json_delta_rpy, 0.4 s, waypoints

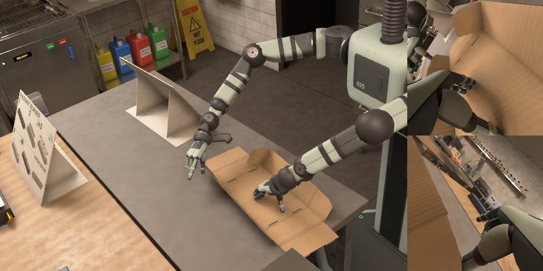R 680 -229 63, 38 27 -89, 72 52 46, 60, tips 13 -10 103, 12 89 104, 6 36 62, -8 34 55. L 523 -6 14, 1 -1 -100, -17 99 -1, 81, tips 13 8 104, 18 -88 105, 4 -88 105, -11 -88 102. Base. Camera 1104 931 1090, -31 -76 -58, -87 46 -14

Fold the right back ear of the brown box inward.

{"right": {"position": {"x": -59.5, "y": 10.7, "z": -1.8}, "rotation": {"roll": 0.0, "pitch": -0.1, "yaw": -0.1}, "thumb": {"thumb_x": 0.1, "thumb_y": -0.1, "thumb_z": 0.0}, "index": {"index_x": -0.1, "index_y": 0.2, "index_z": 0.4}, "middle": {"middle_x": 0.0, "middle_y": 0.0, "middle_z": -0.1}, "ring": {"ring_x": -0.4, "ring_y": 0.1, "ring_z": 0.8}}, "left": {"position": {"x": -3.3, "y": 4.9, "z": -11.5}, "rotation": {"roll": 2.4, "pitch": 1.1, "yaw": 0.2}, "grip": 0.98, "thumb": {"thumb_x": -0.1, "thumb_y": 0.0, "thumb_z": 0.0}, "index": {"index_x": -0.1, "index_y": 0.1, "index_z": 0.3}, "middle": {"middle_x": -0.2, "middle_y": 8.1, "middle_z": 2.2}, "ring": {"ring_x": 0.3, "ring_y": 0.3, "ring_z": -0.2}}}
